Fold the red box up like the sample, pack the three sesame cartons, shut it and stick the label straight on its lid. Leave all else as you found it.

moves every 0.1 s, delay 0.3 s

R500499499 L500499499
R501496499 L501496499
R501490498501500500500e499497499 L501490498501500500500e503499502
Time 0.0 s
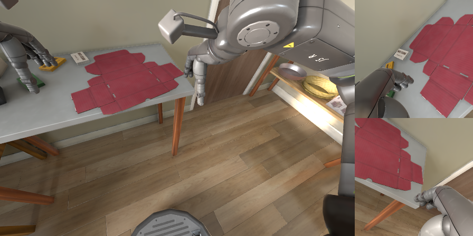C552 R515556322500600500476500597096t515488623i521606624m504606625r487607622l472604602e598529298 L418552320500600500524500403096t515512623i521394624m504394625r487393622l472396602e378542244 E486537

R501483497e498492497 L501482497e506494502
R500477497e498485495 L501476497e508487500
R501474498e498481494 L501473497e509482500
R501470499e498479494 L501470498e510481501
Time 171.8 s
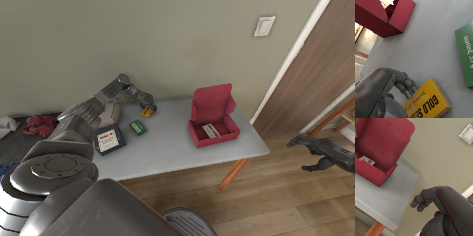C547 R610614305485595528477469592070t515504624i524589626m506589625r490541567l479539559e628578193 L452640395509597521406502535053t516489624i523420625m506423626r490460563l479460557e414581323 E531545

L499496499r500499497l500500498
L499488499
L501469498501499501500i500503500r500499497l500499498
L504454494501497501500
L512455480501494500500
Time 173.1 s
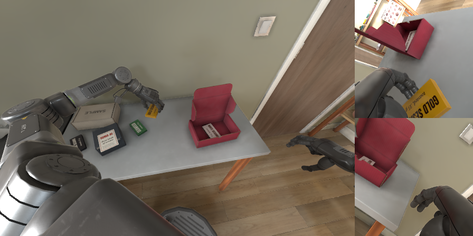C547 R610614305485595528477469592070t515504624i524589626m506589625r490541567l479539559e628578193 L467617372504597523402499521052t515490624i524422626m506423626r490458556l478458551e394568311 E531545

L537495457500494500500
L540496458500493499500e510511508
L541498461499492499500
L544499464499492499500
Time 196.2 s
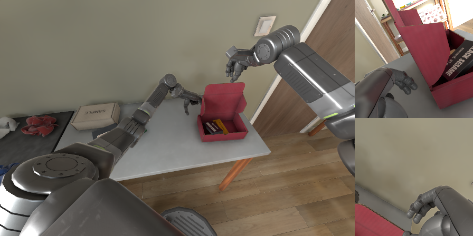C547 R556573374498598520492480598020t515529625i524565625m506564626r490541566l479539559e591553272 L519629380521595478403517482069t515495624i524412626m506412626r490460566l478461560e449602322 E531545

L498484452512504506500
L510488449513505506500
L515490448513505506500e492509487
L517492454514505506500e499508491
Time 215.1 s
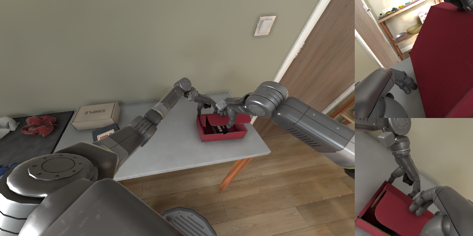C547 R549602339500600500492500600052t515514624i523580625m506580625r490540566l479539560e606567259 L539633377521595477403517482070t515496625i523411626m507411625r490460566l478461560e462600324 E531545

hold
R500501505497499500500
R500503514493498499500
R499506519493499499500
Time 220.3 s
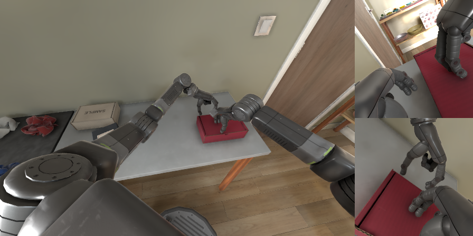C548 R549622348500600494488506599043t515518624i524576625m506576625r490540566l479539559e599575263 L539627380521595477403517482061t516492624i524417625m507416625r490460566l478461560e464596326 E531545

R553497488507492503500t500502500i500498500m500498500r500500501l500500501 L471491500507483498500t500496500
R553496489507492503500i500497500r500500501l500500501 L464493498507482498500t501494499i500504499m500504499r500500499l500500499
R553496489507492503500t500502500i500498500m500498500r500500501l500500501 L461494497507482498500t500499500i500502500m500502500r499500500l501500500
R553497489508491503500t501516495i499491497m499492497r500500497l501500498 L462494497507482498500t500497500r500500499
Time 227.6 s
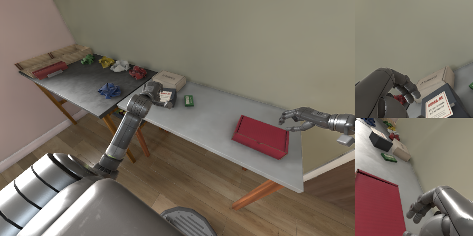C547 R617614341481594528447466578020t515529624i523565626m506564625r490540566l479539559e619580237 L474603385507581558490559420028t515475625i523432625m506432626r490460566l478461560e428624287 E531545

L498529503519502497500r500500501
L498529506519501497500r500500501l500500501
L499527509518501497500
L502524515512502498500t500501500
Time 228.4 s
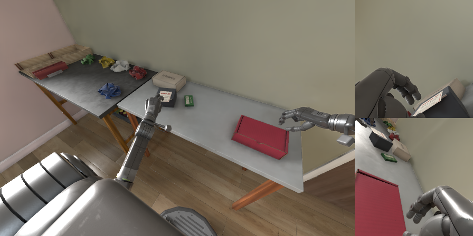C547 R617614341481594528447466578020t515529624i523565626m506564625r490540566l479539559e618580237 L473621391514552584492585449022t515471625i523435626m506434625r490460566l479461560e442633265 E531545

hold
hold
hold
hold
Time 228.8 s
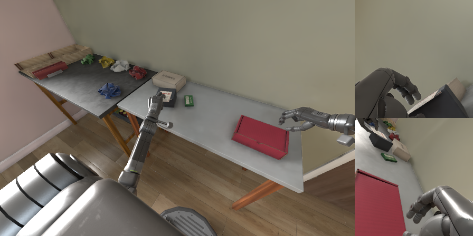C547 R617614341481594528447466578020t515529624i523565626m506564625r490540566l479539559e619580237 L474624399514550586492587451022t515472624i523435626m506434625r490460566l479461560e447632271 E531545

Lt500495500i500506500m500505500
hold
Lt500495500i500506500m500505500
Lt500495500i500507500m500505500
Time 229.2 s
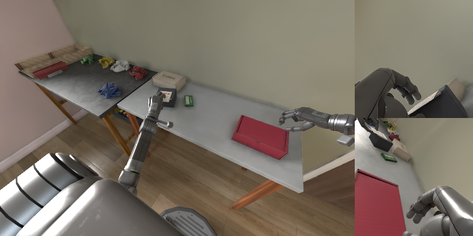C547 R617614341481594528447466578020t515529624i523565626m506564625r490540566l479539559e619580237 L475624399514550586492587451022t515472624i523435626m506434625r490460566l479461560e447632272 E531545

Lt500496500i500506500m500505500
Lt500495500i500507500m500505500
Lt500495500i500505499m500506500
Lt500499500i500502499m500505500
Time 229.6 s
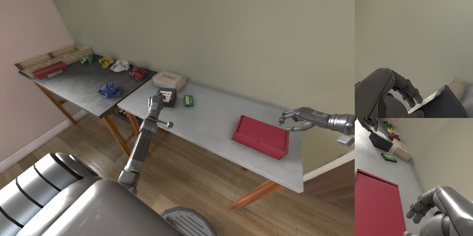C547 R617614341481594528447466578020t515529624i523565626m506564625r490540566l479539559e619580237 L475624399514550586492587451008t515465624i524443626m506441626r490460566l479461560e447632272 E531545

Lt500496498i499505498m500501499
Lt501490496i498508497m499503497r500500498l500500498
Lt502483494i497511497m499506496r500500497
Lt502484494i497511496m499507496l501500497
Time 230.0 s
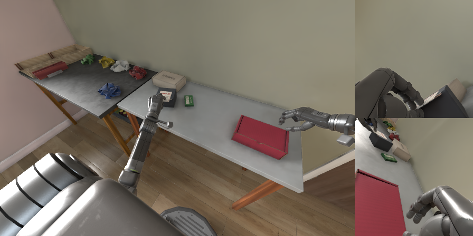C547 R617614341481594528447466578020t515529624i523565626m506564625r490540566l479539559e619580237 L475624399514550586492587451002t515463625i524446626m507446626r490460566l479461560e447632272 E531545

Lt502486495r500500497
Li497512495r500500497l501499497
hold
Lr500500497l500500498
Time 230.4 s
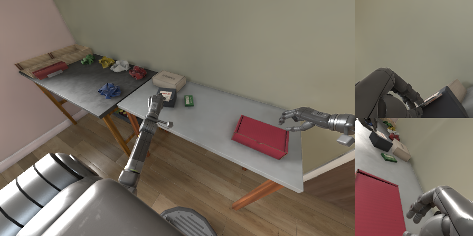C547 R617614341481594528447466578020t515529624i523565626m506564625r490540566l479539559e619580237 L475623399514549586492587451000t515459623i524447626m506447625r490460563l479461557e447632272 E531545

Lr500500497l500500498
hold
L499498499r500499498l500499498
L499493499
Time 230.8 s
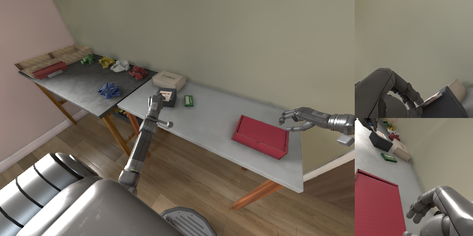C547 R617614341481594528447466578020t515529624i523565626m506564625r490540566l479539559e618580237 L475623399514549586492587451000t515459623i524447626m506447624r490460560l479460554e447632272 E531545

L499485497
L498477494t501488495r499499499l500499499
L497467487
L495460481
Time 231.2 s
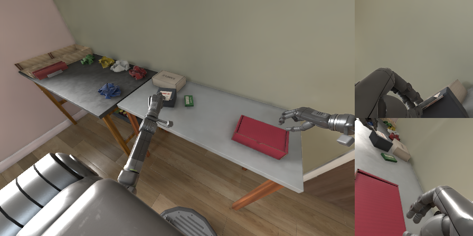C547 R617614341481594528447466578020t515529624i523565626m506564625r490540566l479539559e618580237 L475622399514550586492587451000t515459623i523448626m506447624r490459558l479459552e446632272 E531545

L502458478500501500500r500499499
L516460479500504500500e482495506
L532466480500505500500e495497510
L541474480500505500500
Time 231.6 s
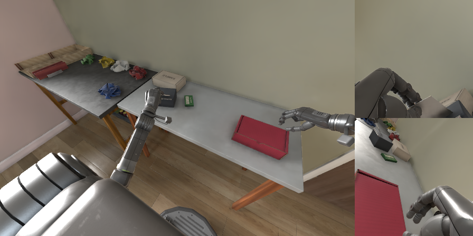C547 R617613341481594528447466578020t515529624i523565626m506564625r490540566l479539559e619580237 L473609394514550586492587451000t515459623i523449626m506447624r490459557l478458551e439631272 E531545

L546480479500505500500
L547483479500505500500
L546481479501505500500e521501508
L544479479500505500500e515499513
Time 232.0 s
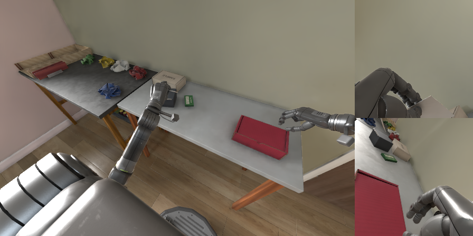C547 R617614341481594528447466578020t515529624i523565626m506564625r490540566l479539559e619580237 L487596386519550584489586451000t515459623i523449626m506447624r490458556l478458551e437630275 E531545

L542476478500505499500e511496520
L540473479500505499500e514495524
L539471479500505500500e520494524
L540471479500505500500e521491527
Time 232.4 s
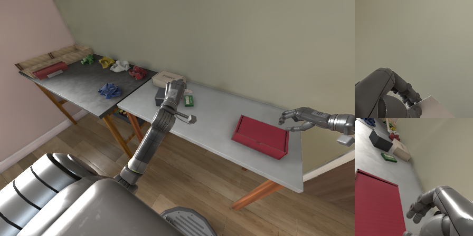C547 R617614341481594528447466578020t515529624i523565626m506564625r490540566l479539559e618580237 L506589377525550583485587452000t515459623i523449626m506447624r490458556l478458551e445631278 E531545

L542473478500505500500e519488530
L542477478500505500500e519487529
L543485477500505500500e519486526
L545494477500505500500e517485525
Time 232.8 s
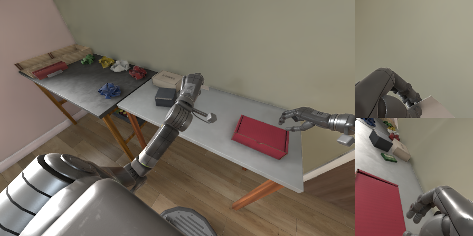C547 R617613341481594528447466578020t515529624i523565626m506564625r490540566l479539559e618580237 L524577369530550581483587453000t515459623i523449626m506447624r490458556l478458551e453628288 E531545

L547502477500504500500e516485523
L547507477500504500500e519486518
L547511478e520486516
L545516479500503499500e521488510
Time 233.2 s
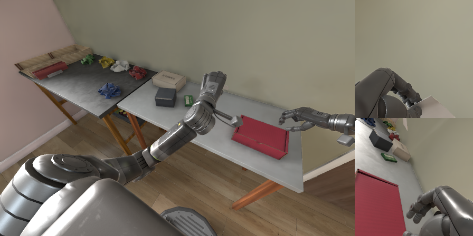C547 R617614341481594528447466578020t515529624i523565626m506564625r490540566l479539559e618580237 L543573360535550579479587455000t515459623i523449626m506447624r490458556l478458551e461623299 E531545

L543520481500503499500e523495499
L542524481500504500500e524502488
L541527482500503500500e524503485
L539530483500503500500
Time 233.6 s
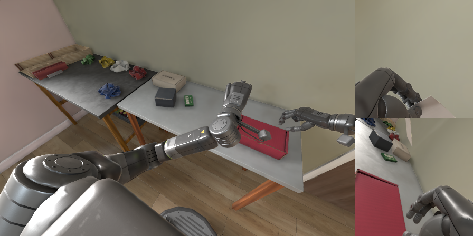C547 R617614340481594528447466578020t515529624i523565626m506564625r490540566l479539559e618580237 L562579351538550578478587455000t515459623i523449626m506447624r490458556l478458551e469617306 E531545

L537533484500503500500
L535535485500503500500e519500487
L533538485500503500500e518493498
L532539487e519485509
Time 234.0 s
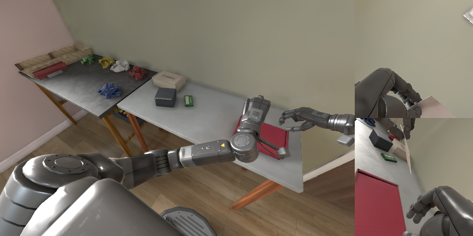C547 R617614340481594528447466578020t515529624i523565626m506564625r490540566l479539559e618580237 L580590345541550576476587457000t515459623i523449626m506447624r490458556l478458551e479618300 E531545

L523531491499502500500e516485510
L511515496499501500500e509492506
hold
hold
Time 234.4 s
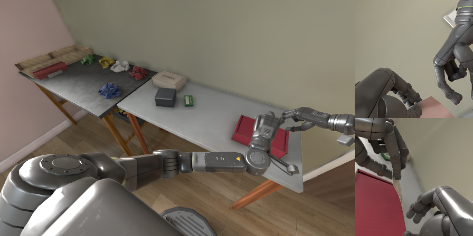C547 R617614341481594528447466578020t515529624i523565626m506564625r490540566l479539559e618580237 L594607339544549575475587458000t515459623i523449626m506447624r490458556l478458551e486615299 E531545

hold
hold
hold
L498508498t501489496r500499499e499498503
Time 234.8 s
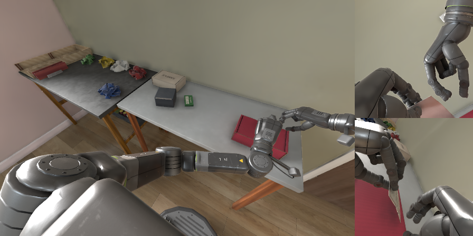C547 R616613340481594528447466578020t515529624i523565626m506564625r490540566l479539559e618580236 L596609338544550574474587457000t515459623i523449626m506447624r490458556l478458551e489613300 E531545

L496518496e498497504
L495520495e497500502
L495516494e497503498
L495514492
L494513492
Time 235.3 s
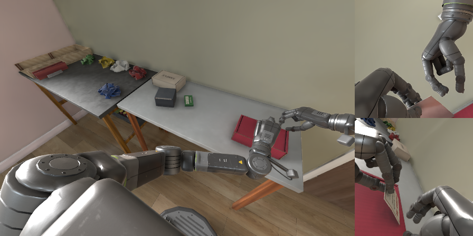C547 R617614341481594528447466578020t515529624i523565626m506564625r490540566l479539559e618580237 L595612338544550574474586457000t514459623i523449626m506447624r490457556l478458551e488613301 E531545

hold
L497502498
L499499500
hold
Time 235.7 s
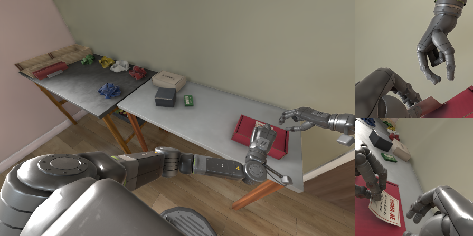C547 R616614341481594528447466578020t515529624i523565626m506564625r490540566l479539559e618580237 L594619335544550574474587457000t514459623i523449626m506447624r490457556l478458551e486615300 E531545

hold
hold
hold
L498498500
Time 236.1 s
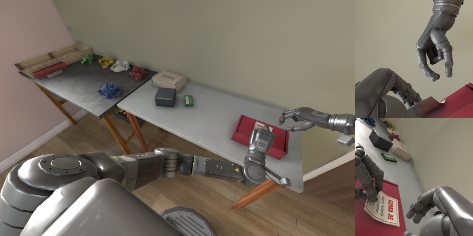C547 R617614341481594528447466578020t515529624i523565626m506564625r490540566l479539559e618580237 L593620335544550574474586457000t514459623i523449626m506447624r490457556l478458551e486615299 E531545

hold
hold
hold
L502489504
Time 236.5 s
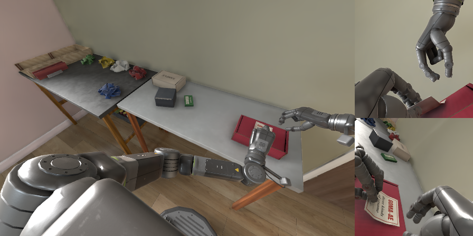C547 R617614341481594528447466578020t515529624i523565626m506564625r490540566l479539559e618580237 L593620335544550574474586457000t514459623i523449626m506447624r490457556l478458551e486615299 E531545

L505480509
L506471510500498499500e511483514
L504473506500496500500e514478518
L501488501501496500500e512482513
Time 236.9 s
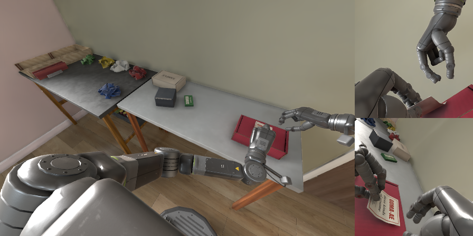C547 R617614341481594528447466578020t515529624i523565626m506564625r490540566l479539559e618580237 L594617336544550574474587457000t514459623i523449626m506447624r490457556l478458551e486615300 E531545

L499508497500497500500e508490506
L496518495e504494503
L495517494e503495503
L494515493e502496503
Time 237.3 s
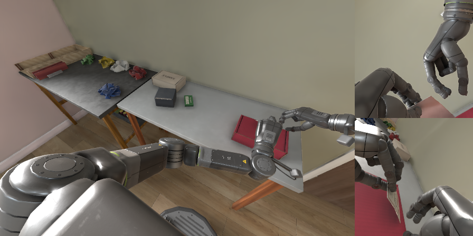C547 R616614341481594528447466578020t515529624i523565626m506564625r490540566l479539559e618580236 L595611338541550576476587456000t514459623i523449626m506447624r490457556l478458551e491608305 E531545

L495513492e501500500
L496508494e501502498
Lt500489496i498511495
hold
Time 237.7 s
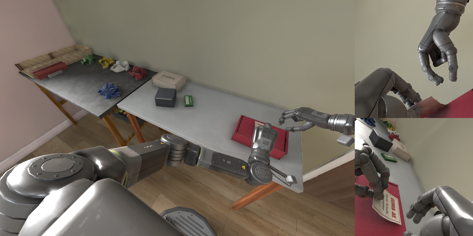C547 R617614341481594528447466578020t515529624i523565626m506564625r490540566l479539559e618580237 L594618335540550577477587456000t514459623i523449626m506447624r490457556l478458551e492606307 E531545

L499499500
hold
Lt501489496i496508496
hold
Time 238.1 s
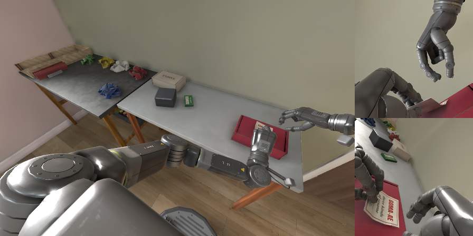C547 R616614341481594528447466578020t515529624i523565626m506564625r490540566l479539559e618580237 L594620334540550577477587456000t514459623i525451625m506447624r490457556l478458551e492606307 E531545

L499499499499498498500
L499499498498497497500
L499499497498496496500
L499499498498496496500
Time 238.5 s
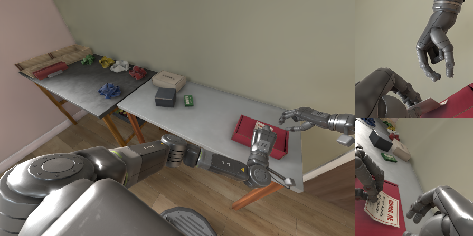C547 R617614341481594528447466578020t515529624i523565626m506564625r490540566l479539559e618580237 L594620335540550577477587456000t514459623i523450625m506447624r490457556l478458551e492606306 E531545

L499499497498496495500
L499499498498496496500e509497496
L499499498498497497500
hold
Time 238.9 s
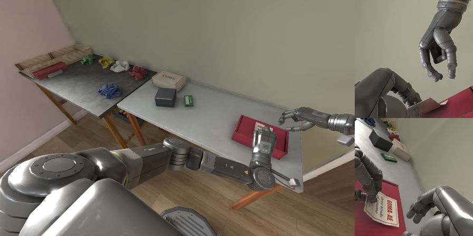C547 R616614341481594528447466578020t515529624i523565626m506564625r490540566l479539559e618580237 L594620334539550577484586452000t514459623i523450625m506447624r490457556l478458551e494607304 E531545

hold
hold
R488500508
R477502515
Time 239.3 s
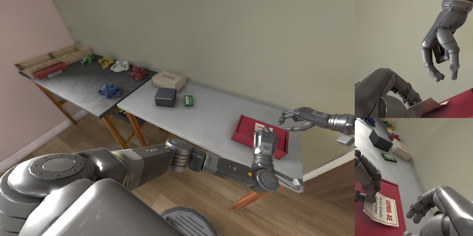C547 R616614341481594528447466578020t515529624i523565626m506564625r490540566l479539559e618580237 L594620333538551577489586449000t514459623i523450625m506447624r490457556l478458551e496606303 E531545

R470504519
R472506517
R474508515
R477510513e491504511
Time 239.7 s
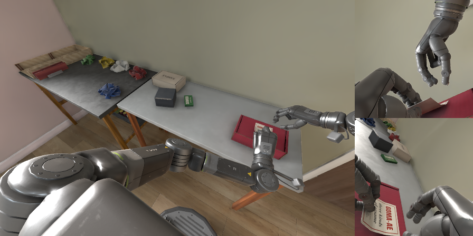C547 R611614345481594528447466578020t515529624i523565626m506564625r490540566l479539559e616581239 L594620333538551577489586449000t514459623i523450625m506447624r490457556l478458551e496606303 E531545

R486510507e494503507
R495509503e496503504 L499499500
R499508500e497504502
R499507499e498504501
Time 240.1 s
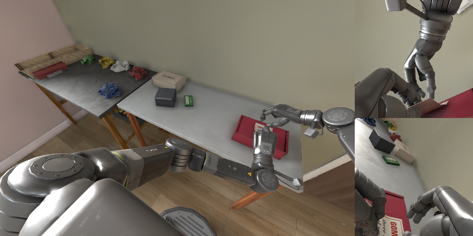C547 R601619351481594528447466578020t515529624i523565626m506564625r490540566l479539559e613583244 L594620333538551577489586450000t514459623i523450625m506447624r490457556l478458551e496606302 E531545

R499508499e498504500
R500509498
hold
R499507499t499497501
